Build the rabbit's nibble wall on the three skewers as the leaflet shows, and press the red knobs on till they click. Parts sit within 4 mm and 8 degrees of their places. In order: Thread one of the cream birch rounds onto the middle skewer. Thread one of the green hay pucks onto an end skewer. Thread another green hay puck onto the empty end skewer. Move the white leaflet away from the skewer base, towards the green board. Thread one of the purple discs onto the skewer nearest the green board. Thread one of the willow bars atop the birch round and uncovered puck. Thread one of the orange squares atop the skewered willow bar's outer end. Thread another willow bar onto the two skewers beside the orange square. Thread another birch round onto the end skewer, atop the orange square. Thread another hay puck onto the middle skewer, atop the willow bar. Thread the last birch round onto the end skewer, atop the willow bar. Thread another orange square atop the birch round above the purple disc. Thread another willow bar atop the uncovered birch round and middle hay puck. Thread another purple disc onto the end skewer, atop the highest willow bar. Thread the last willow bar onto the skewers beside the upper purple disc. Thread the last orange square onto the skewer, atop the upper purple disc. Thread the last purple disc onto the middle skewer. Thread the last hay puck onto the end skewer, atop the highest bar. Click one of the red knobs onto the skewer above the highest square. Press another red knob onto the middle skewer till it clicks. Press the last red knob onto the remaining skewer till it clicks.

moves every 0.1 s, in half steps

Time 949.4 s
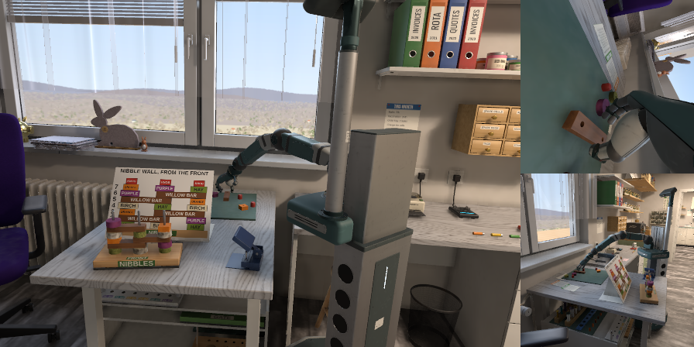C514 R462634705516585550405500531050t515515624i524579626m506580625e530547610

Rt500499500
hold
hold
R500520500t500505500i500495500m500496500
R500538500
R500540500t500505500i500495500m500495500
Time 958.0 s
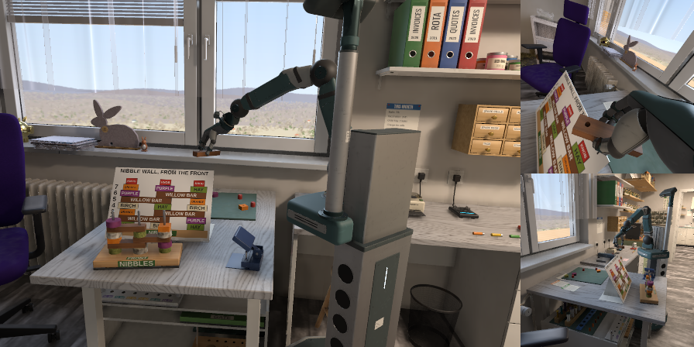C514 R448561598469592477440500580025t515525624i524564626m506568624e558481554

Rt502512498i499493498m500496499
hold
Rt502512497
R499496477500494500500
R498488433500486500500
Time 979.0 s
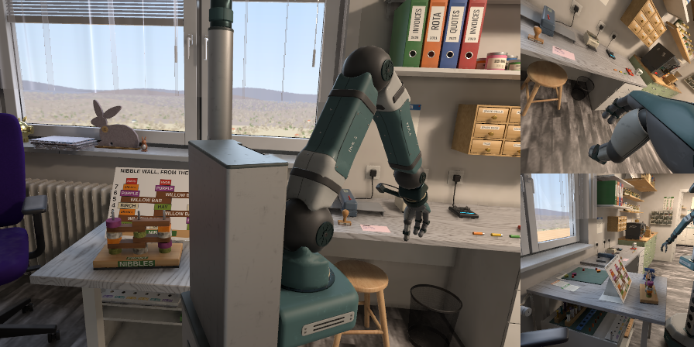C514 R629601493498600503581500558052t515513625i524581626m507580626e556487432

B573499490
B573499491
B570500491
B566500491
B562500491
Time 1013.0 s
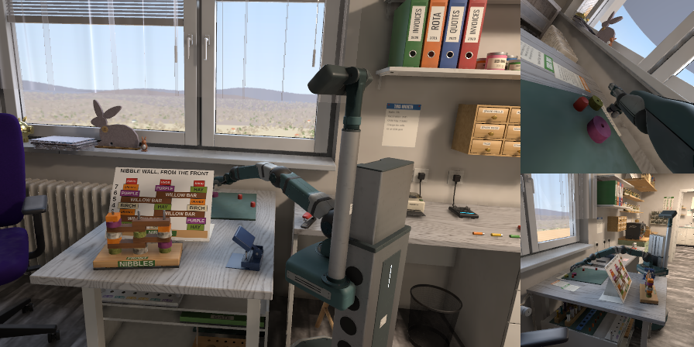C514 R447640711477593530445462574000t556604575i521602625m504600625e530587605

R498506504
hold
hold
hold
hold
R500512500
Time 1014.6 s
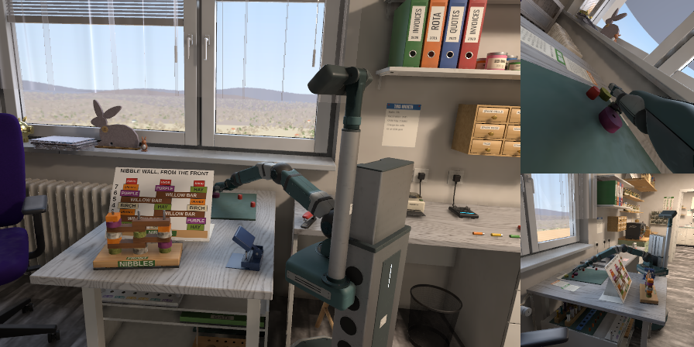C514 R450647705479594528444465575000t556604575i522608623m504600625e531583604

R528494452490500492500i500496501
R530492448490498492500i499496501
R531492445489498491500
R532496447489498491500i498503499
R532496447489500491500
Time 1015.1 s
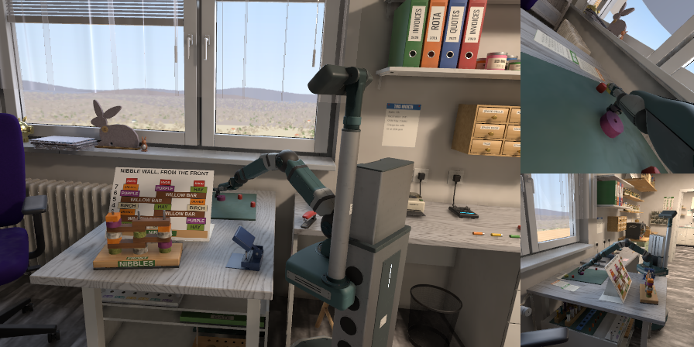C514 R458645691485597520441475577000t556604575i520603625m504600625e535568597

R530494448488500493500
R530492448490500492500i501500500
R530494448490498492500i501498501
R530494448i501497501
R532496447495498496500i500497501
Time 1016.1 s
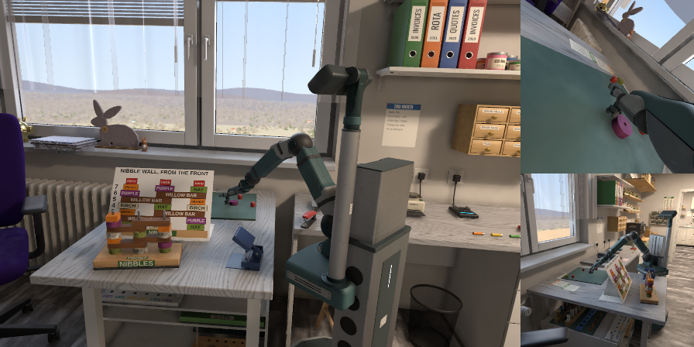C514 R474644664490599513438484577000t556604575i521600626m504600625e545548581

R514500474
R509498484
R504490495
R499478503
R496468505
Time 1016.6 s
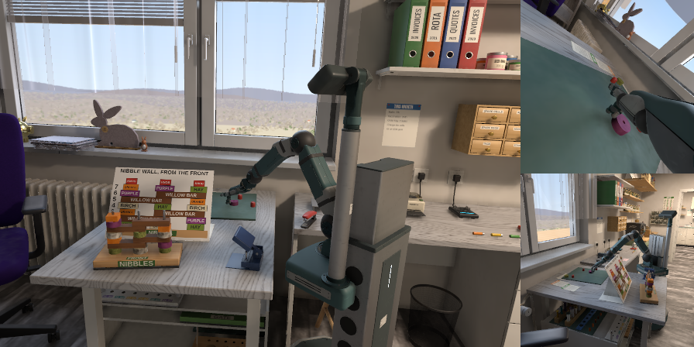C514 R476641662490599512438484577000t556604575i521600626m504600625e547545578

R494464506
R498470504
R499478503
R500484500
R500484500
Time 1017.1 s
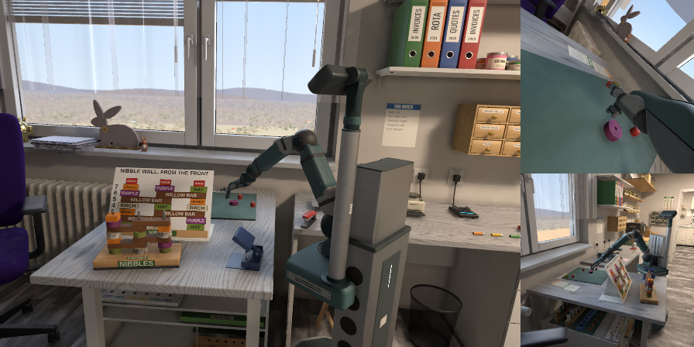C514 R475634663490599512438485577000t556604575i521600626m504600625e549544577

hold
R500496500
R500500500
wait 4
Ri501504499m500509499
hold
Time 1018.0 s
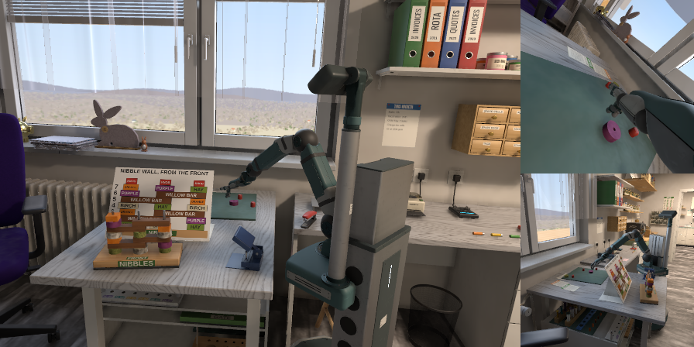C514 R475633663490599512438485577000t556604575i521601626m504605625e549543576

Ri501504499m500509498
Ri501504499m500509498
Ri501504499
Ri501504499m500505499
Ri500504498m500504500
Ri500504498
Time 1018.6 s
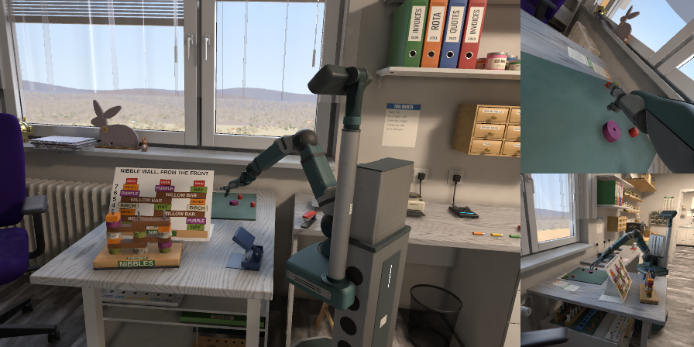C514 R475633663490599512438485577000t556604575i523607624m504617623e549543576

Rm500503500
Ri500504498m500504499
hold
Rm500503499
R497498502m500502500
R488496515504500502500
R474494530506500506500
R455496552510500508500
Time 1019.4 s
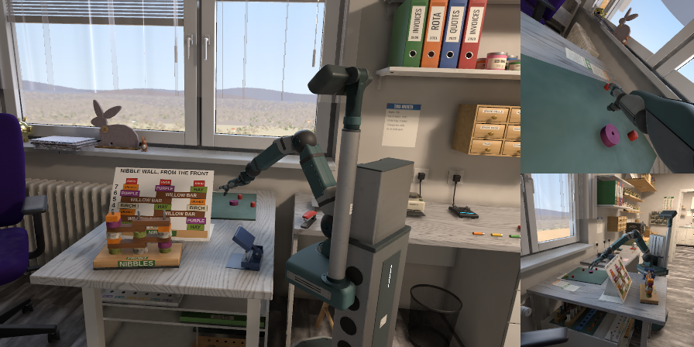C514 R472633666489598514439482577000t556604575i522606624m504623622e548545578

R442500568514500510500
R436506577516500513500
R435510575517500515500
R435512575517500515500
R436514577518500512500
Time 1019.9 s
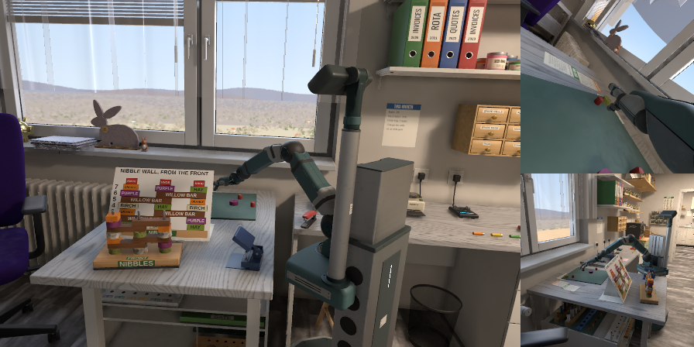C514 R456634685479594526441466573000t556604575i522606624m504623622e538558590

R436516577518500512500
R435520575517500515500
R435524575517500515500
R438526573517500515500
R448526562515500512500
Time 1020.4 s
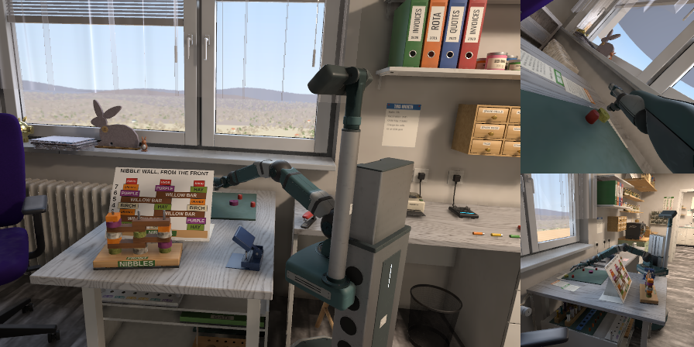C514 R439639705469587538445451568000t556604575i522606624m504623622e528583602

R461526546511500509500
R477520527509500506500
R488516515
hold
R499506503501500502500
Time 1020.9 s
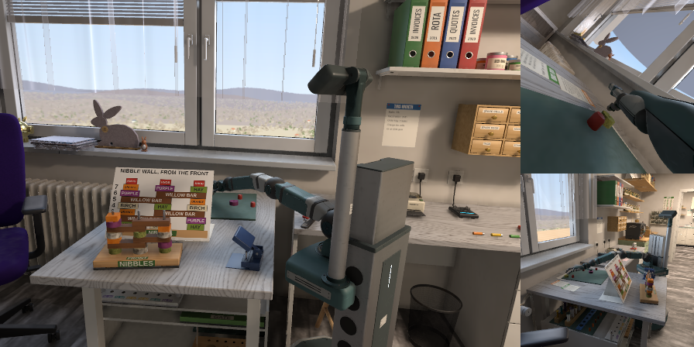C514 R433644712465584543447445565000t556604575i522606624m504623622e525601606

hold
hold
hold
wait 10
Rt500500501i504530481m501526484
Ri505537474
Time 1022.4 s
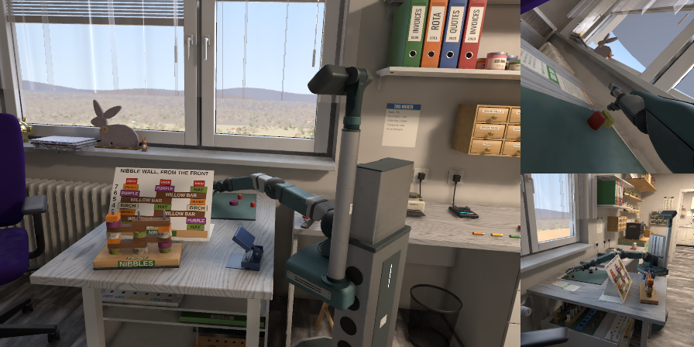C514 R433644712465583543447444564002t556604575i523612621m504630619e525601606

Ri504530477
Ri502515485m500509491
Ri500504495m500505495
Ri500502497
Rt500501499
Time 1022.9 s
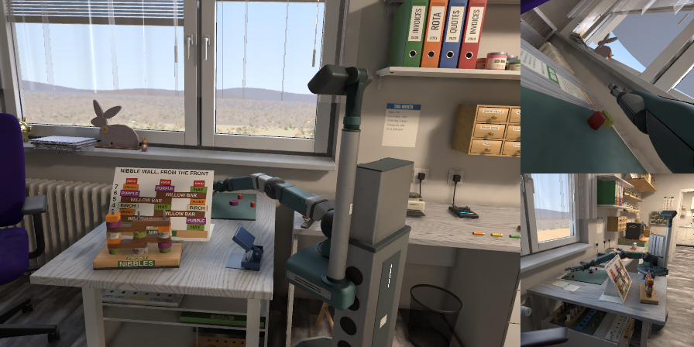C514 R433644712465583543447444564029t555603576i527643598m504653602e525601606

hold
Rt500500499
Rm500493507
hold
Rt499501500m499492507
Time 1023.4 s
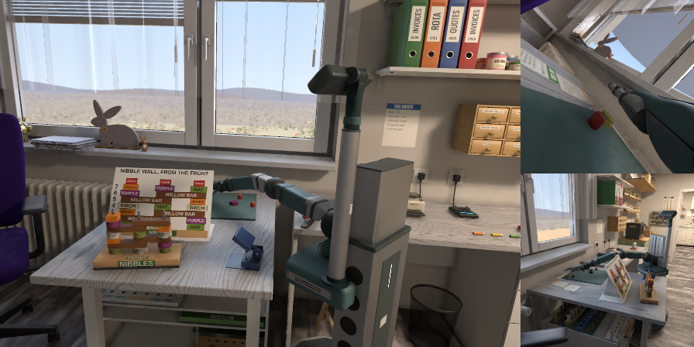C514 R433644712465583543447444564027t557603574i527644596m504648607e525601606

Rm499492507
Rm500492506
Rm500492506
Rm500491506
Rm500491505
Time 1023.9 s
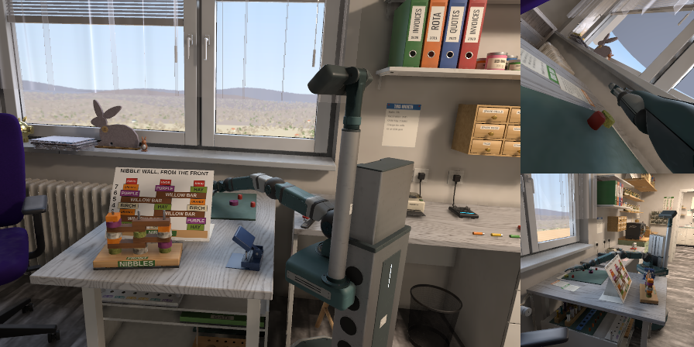C514 R433644712465583543447444564020t556604574i527644596m504636617e525601606

hold
Rm500495502
Rm500496502
Rm500496501
Rm500497501
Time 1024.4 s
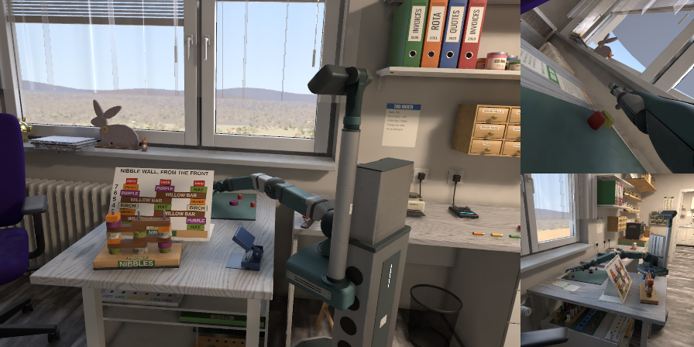C514 R433644712465583543447444564015t556604574i527644596m504625621e525601606

R500502500m500497501
R500508500
R500512500m500499500
R499516498
R499514498
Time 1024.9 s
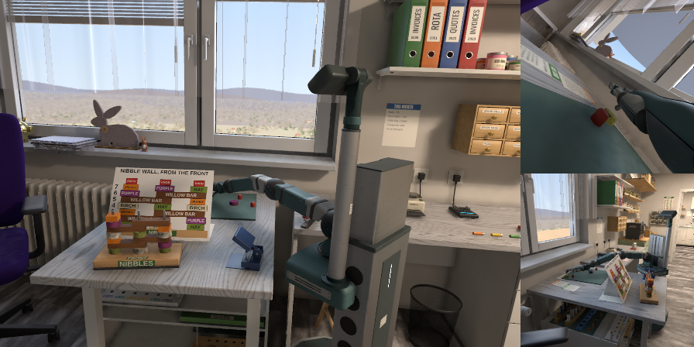C514 R433647712465583543447444564014t556604574i527644596m504623622e525602606

R500512500
R500508500
hold
hold
hold
R502506499
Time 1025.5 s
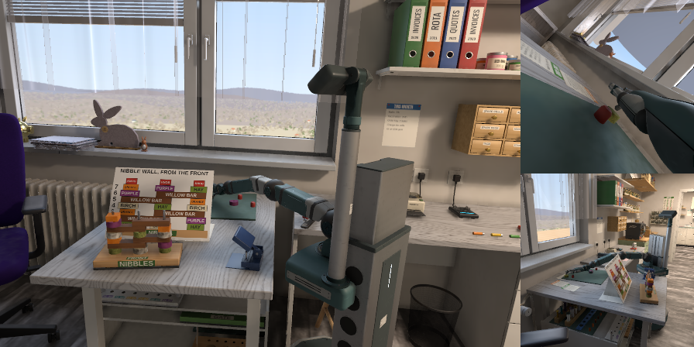C514 R433648712465583543447444564014t556604574i527644596m504623622e525603606

R500512500
R500512500
R500510500
R500506500
R500506500
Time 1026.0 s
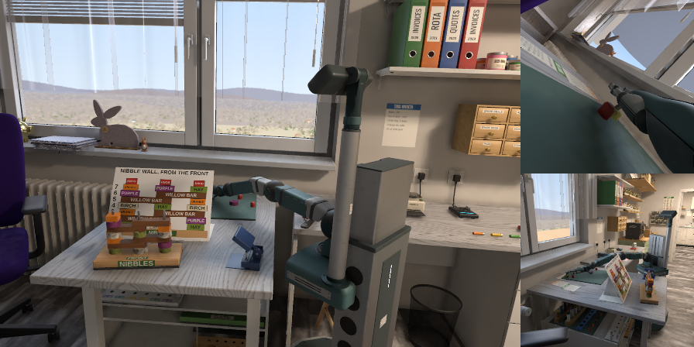C514 R433650712465583543447444564015t556604574i527644596m504624621e524604606

R502504499499500498500m500498501
R505502497m500497502
R508502494496500498500m500495502
R512500492m500493503
R517500489496500498500m500491504
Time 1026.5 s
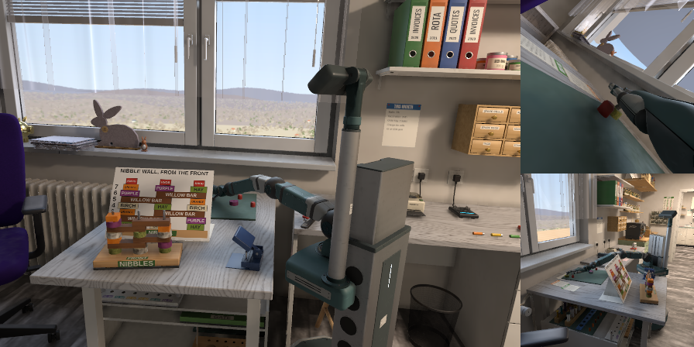C514 R435650710466584542447445565015t556604574i527644596m504625621e525600606

R517498486495500496500m500491504
R517500486495500496500
R519500485495500496500
R520500487495502496500m499493502
R520502487492502496500m499493502
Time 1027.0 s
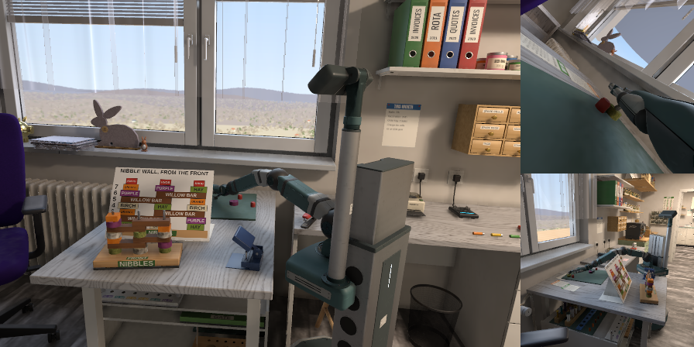C514 R440649706468586540446449567014t556604574i527644596m504623622e527590604

R517502486m499495501
R519500485494500494500
R519500485494500494500m499495502
R517502486494500494500
R517500486495500496500
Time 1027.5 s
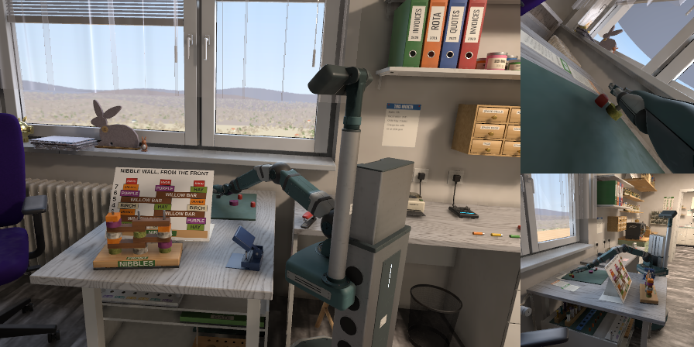C514 R444649703471588537445453569015t556604574i527644596m503624621e529583602

R517500486495502496500
R517500486493502497500
R517500486493500497500
R516500484495500496500
R516500484495500496500
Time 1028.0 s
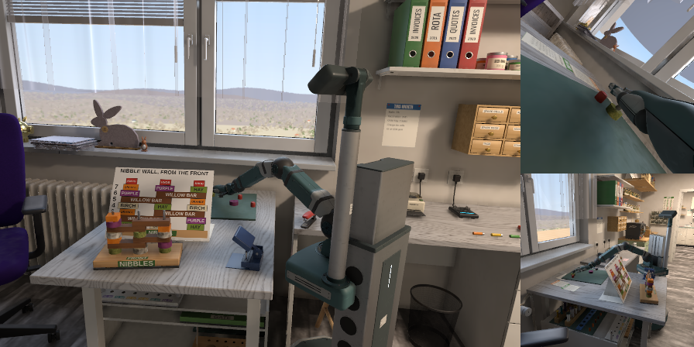C514 R449648699473590535444456571015t556604574i527644596m503624621e531576600

R516500484
R516502484
R515504483
R515504483
R516504484
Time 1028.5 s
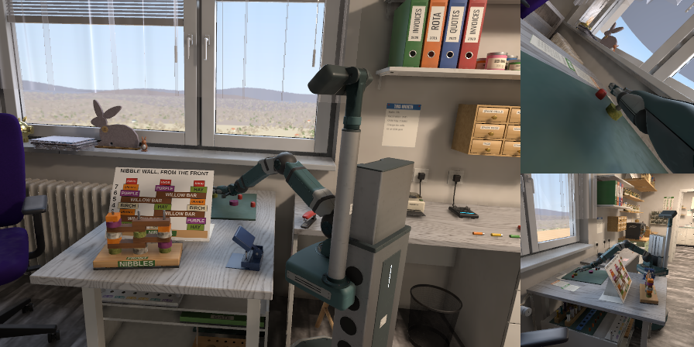C514 R453648694473590534444457571015t556604574i527644596m503624621e533571598

R518502483
R518502483
R516502484
R516504484497500499500
R516504484m499495502
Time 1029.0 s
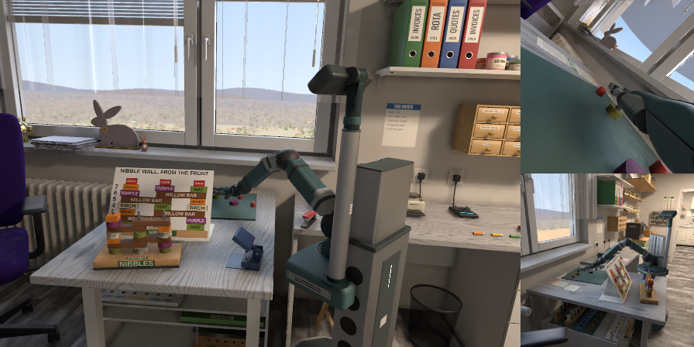C514 R457648690474590534445457571015t556604574i527644596m503625621e535566596

R516504484
R516502484499500498500
R518502483
R518502483
R516504484497502499500
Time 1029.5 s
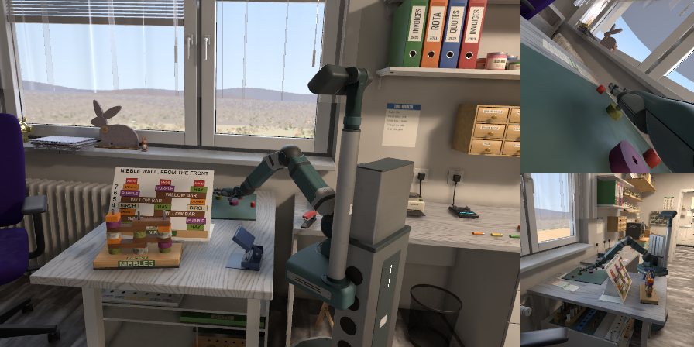C514 R461648686474590534445457571015t556604574i527644596m502624621e537562593

R516502484
R516502484
R518504483m499495502
R517504486
R517502486
